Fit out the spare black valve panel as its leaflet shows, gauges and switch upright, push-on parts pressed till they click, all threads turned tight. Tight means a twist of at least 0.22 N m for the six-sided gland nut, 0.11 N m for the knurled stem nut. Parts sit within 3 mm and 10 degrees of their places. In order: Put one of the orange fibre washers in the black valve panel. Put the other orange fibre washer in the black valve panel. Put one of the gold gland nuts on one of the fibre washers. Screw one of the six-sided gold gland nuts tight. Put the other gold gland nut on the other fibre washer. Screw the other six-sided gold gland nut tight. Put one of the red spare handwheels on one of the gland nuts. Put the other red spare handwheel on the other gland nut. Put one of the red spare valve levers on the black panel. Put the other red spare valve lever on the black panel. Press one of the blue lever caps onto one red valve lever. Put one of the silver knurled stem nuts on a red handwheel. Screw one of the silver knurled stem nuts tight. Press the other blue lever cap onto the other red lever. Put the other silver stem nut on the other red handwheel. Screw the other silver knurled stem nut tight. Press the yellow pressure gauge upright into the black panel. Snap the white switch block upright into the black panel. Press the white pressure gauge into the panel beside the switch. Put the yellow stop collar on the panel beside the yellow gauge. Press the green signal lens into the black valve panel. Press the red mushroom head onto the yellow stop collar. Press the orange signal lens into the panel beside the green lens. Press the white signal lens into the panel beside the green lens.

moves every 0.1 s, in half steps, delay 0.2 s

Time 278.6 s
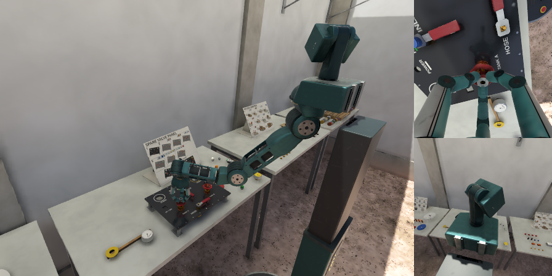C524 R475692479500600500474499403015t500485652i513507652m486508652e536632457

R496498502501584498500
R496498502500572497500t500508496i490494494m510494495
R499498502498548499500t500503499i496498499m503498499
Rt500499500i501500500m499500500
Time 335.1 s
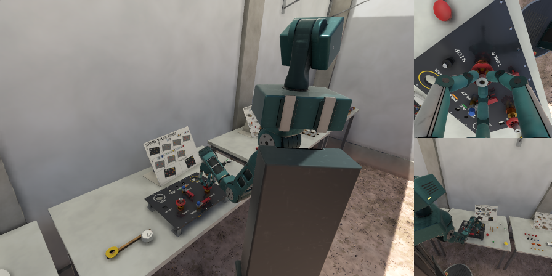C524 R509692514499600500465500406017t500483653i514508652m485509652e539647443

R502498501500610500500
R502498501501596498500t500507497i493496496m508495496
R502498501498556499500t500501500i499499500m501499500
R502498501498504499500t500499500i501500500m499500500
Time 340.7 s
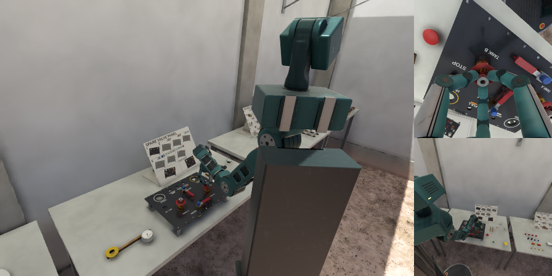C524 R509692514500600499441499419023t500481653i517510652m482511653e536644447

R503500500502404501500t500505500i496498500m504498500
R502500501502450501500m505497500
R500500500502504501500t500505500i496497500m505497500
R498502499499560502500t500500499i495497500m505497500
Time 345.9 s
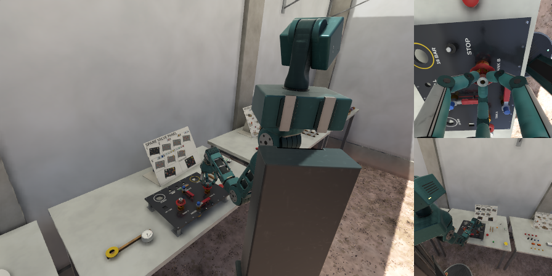C524 R510692514500600500512500401015t500484652i513508652m485508653e543649441

R500500500500610500500t500510495i489494494m512493493
R500500500500612500500i488493493m513492493
R500500500498610499500t500511495m514492492
R500500500498610499500
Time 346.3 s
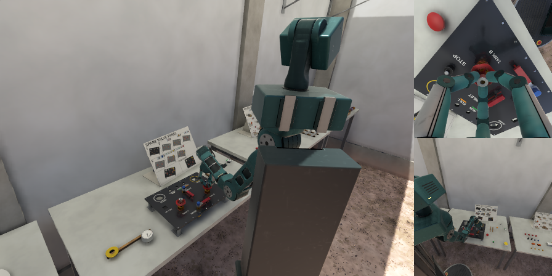C524 R509692514499600500438500422015t500484652i513507652m486508652e536645446

R500500500498608499500t500509496i489494494m512493494
R502498501501576498500t500504498i496497498m505497498
R502498501500532500500t500499500i501500500m499500500
R502500501500472500500
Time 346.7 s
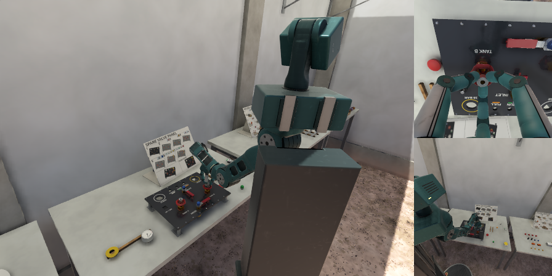C524 R509692514500600500402500482015t500484652i513508652m485508653e529636456

R500500500499420502500t500498500i501501500m499501500
R501500498500392500500t500498500i501501500m498501500
R500500500500386500500t500497500i502501500m497502500
R500500500500386500500m498501500
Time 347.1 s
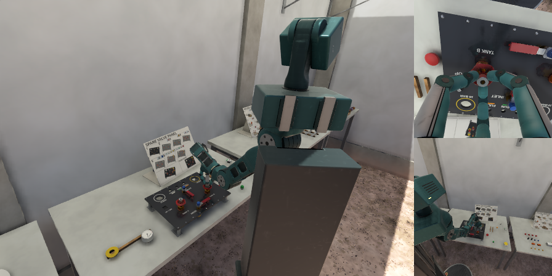C524 R509692514500600499419499441020t500481652i515509652m484509653e533641450

R500500500502386501500
R501500498502386501500i501501500
R503500500502390501500t500502500i498499500m502499500
R502500501502426501500t500505500i496497500m505497500
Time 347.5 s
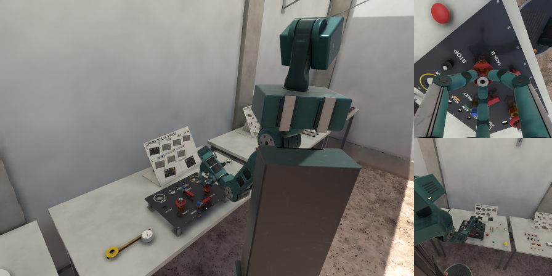C524 R509692514501600499490499400024t500479652i517510653m482510653e541648442

R502500501502476501500t500505500
R500500500500534500500t500505500i495497500m505497500
R500502500500580500500t500502499i498499499m503498498
R498502499500606500500t500506497i493496496m509495495
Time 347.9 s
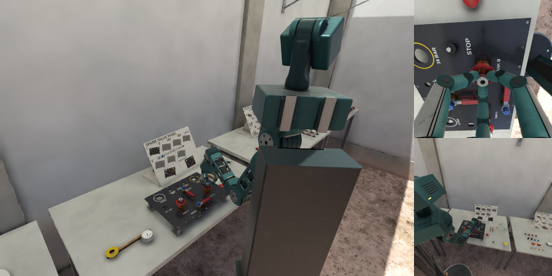C524 R510692514500600500512500401017t500483653i514508653m485509654e543649441

R500502500500612500500t500510495i488493493m513492492
R500500500500612500500t500512494i487492492m514492492
R500500500500610500500
R500498503498610499500
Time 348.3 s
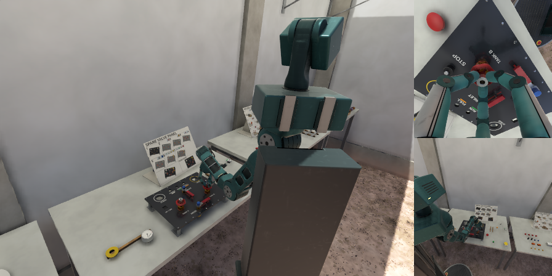C524 R509692514500600500446500416015t500484652i513507652m486508652e538646444

R502498501498608499500t500509496i490494495m512493494
R502498501501576498500t500504499i496497498m505497498
R502498501500532500500t500499500i501500500m499500500
R502500501499472502500t500499500
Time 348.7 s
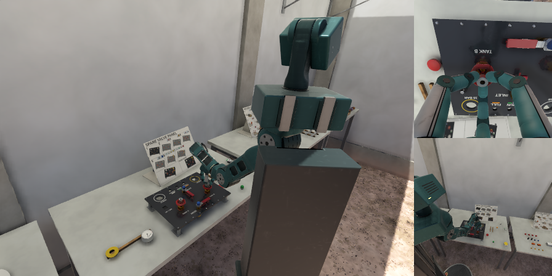C524 R509692514500600500403500478015t500484652i513507652m486508652e530638455

R502500501499420502500t500498500i501500500m499501500
R501500498500392500500t500498499i501501499m498501499
R501500498500386500500t500497500i502501499m497502500
R500500500500386500500t500498500
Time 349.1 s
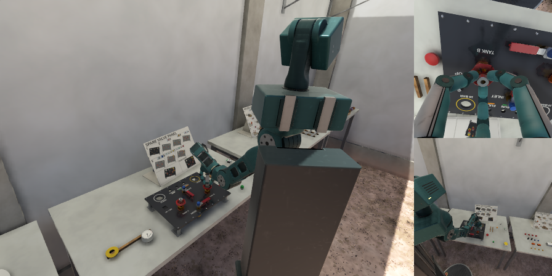C524 R509692514500600499420500441020t500481652i515509653m484509653e533641450

R500500500502386501500
R501500498502386501500i502501500
R501500498502390501500t500502500i500500501m502499500
R502500501502428501500t500505500i497498501m504497500
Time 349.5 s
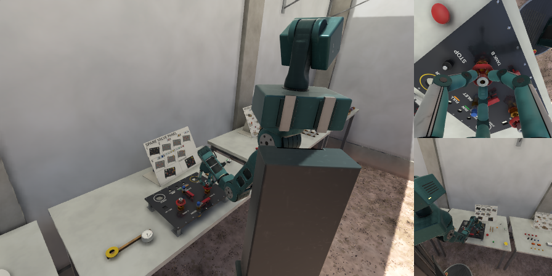C524 R509692514501600499491499400024t500480652i517510652m482511653e541648442

R502500501502476501500
R500500500499534502500t500505500i495497500m505497500
R498502499499582502500t500499500i495497500m501500500
R498502499500606500500t500499499i495497499m500500499
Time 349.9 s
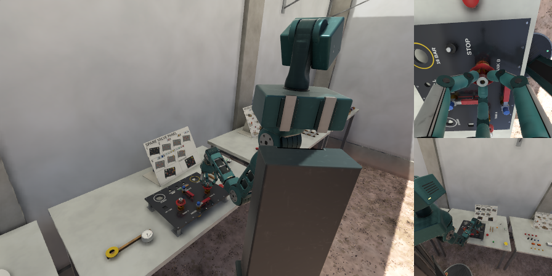C524 R510692514500600500512500401018t500483653i514508653m484509653e543649441

R500502500501610498500t500506498i495497497m506496497
R500500503501610498500t500511495i491495494m511493494
R499500502498612499500t500514494i487493492m516490492
R499498502498612499500i487492492
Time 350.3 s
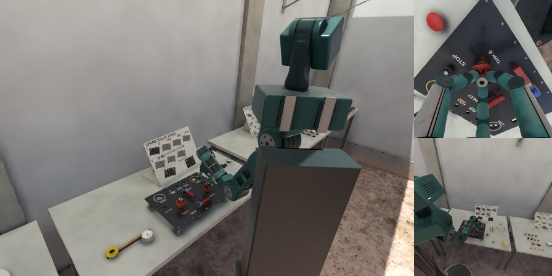C524 R510692514500600500439500421016t500483653i513507653m485509653e536645446

R499498502498608499500t500510495i489493493m513492493
R502498501498576499500t500504499i495497498m505497498
R502498501500534500500t500499500i501500500m499500500
R502498501500474500500m498501500
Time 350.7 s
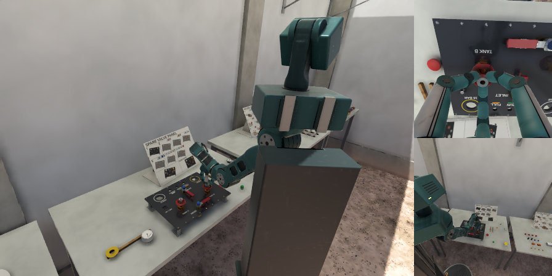C524 R509692514500600500403500477015t500484652i513507652m486508653e530638455

R500500500500420500500t500498500i501501500m498501500
R501500498500392500500t500498500m498501500
R501500498500386500500t500496500i502501499m497502500
R501500498500386500500t500498500i502501499m498501500
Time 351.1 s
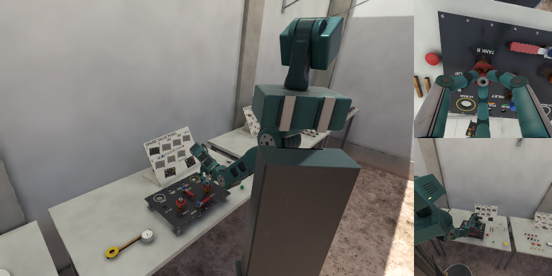C524 R509692514500600500419500441021t500481653i515509653m483510653e533642450

R501500498500386500500i503502500
R503500500502386501500
R502500501502390501500t500502500i498499500m502499500
R502500501502426501500t500506500i495497500m505497500
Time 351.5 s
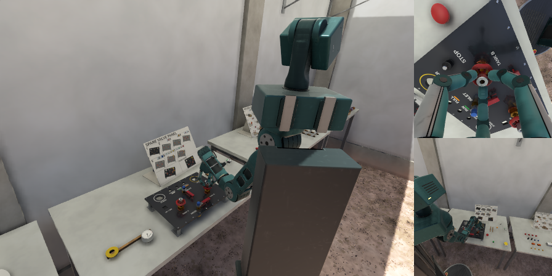C524 R509692514501600499480499402025t500479653i517510653m482511653e539647443

R500500500502476501500
R500502500500534500500t500506500i495497500m505497500
R500502497497580500500t500502499i499499499m503499499
R500502497500604500500t500506497i494497497m507496496
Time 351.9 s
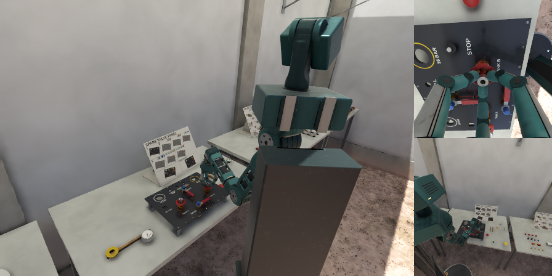C524 R510692514500600500512500401017t500483654i514508653m484509654e543649441

R500502500500610500500t500510495i489494494m512493493
R500500500500612500500t500513494i486492492m515491492
R500500500498612499500
R500500500498612499500m514492492
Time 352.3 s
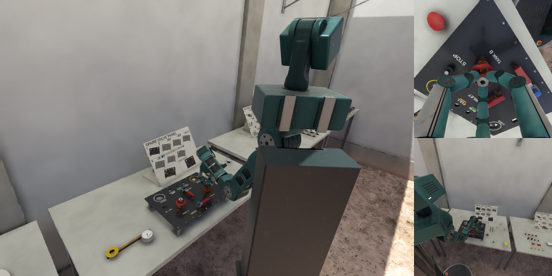C524 R509692514499600500447500415015t500484653i513508652m486508653e538646444

R500498500498608499500t500510495i489493494m512493493
R500498500500576497500t500504498i495497497m505497497
R500498500500534497500t500499500i501500500m499500500
R500498500500510500500
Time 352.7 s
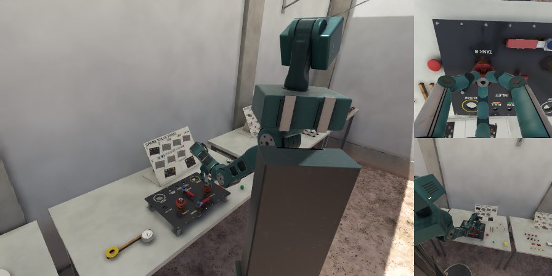C524 R509692514500600500402500482015t500484653i513508652m485508653e529636456

Rt500498500i501501500m499501500
Rt500498500i502501500m498501500
Rt500496500i503502500m497502500
hold
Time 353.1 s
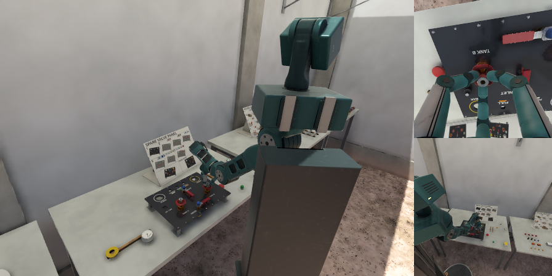C524 R510692514500600500401500486020t500482653i515509653m483510653e529635457

Ri502501500
R500500500500496500500
R500500500500462500500
R500500500499418502500m501500500
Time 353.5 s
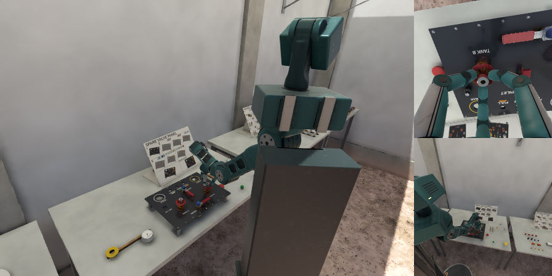C524 R509692514500600500401500486026t500478653i517510653m481511653e529635457

R501500498500392500500i501500500
R501500498502386501500
R501500498502386501500
R500500500502388501500
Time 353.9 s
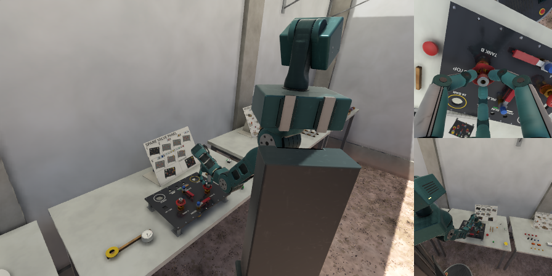C524 R509692514500600499434499425026t500478653i518510653m481511653e535644448

R502500501500388500500
R502500501500390500500t500503500i498499500m503498500
R502500501502426501500t500506500i495497500m506497500
R503500500502476501500t500506500
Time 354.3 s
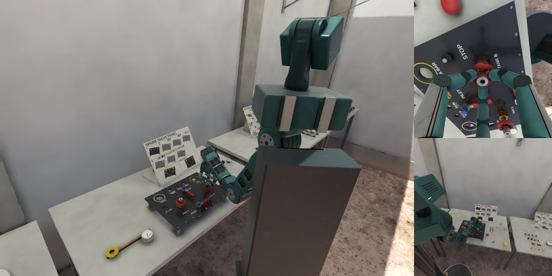C524 R509692514501600499510499401025t500479653i518510653m482510653e543649441

R501500498502534501500t500506499i495497499m506496499
R500502497500582500500t500501499i495497500m502499499
R498502499500604500500t500504498i498499499m505497498
R500502500500610500500t500508496i493496496m509495495
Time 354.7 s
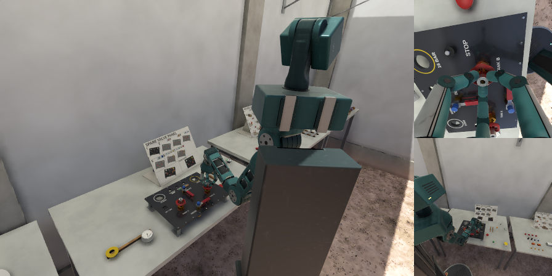C524 R510692514500600500494500400017t500482654i514508653m485509654e542649441

R500500500498612499500t500513495i488493493m514492492
R499500502498612499500t500514494i486492492m517490491
R499500502498610499500
R500498500500608500500t500510495i489493493m514492492
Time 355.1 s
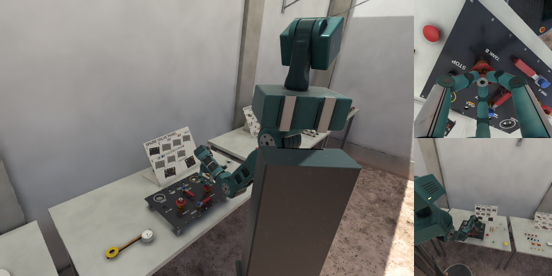C524 R509692514500600500430500428015t500484653i513507652m486508653e536645447

R502498501501576498500t500504498i495497497m506497497
R502498501498532499500t500499500i501500500m499500500
R500498500498474499500
R500500500499422502500t500498500i501501500m499501500
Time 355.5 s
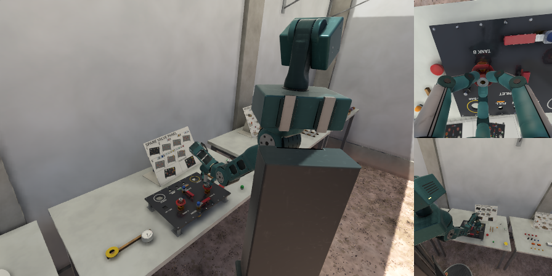C524 R509692514500600500401500484017t500483653i514508652m485509654e529636457

R500500500499392502500t500498500i502501500m498501500
R500500500500384500500t500496500i504502500m496502500
R500500500503386500500m497502499
R500500500502386501500m498501499
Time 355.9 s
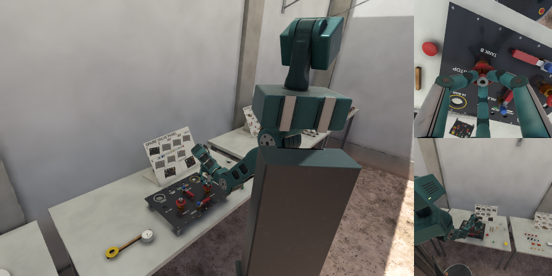C524 R509692514500600499426499433021t500481653i516509653m483510654e533641451

R503500500502386501500t500500499m500500499
R503500500502390501500t500503500i498499500m503498500
R502500501502426501500t500506500i495497500m505497500
R502500501502476501500m505497500
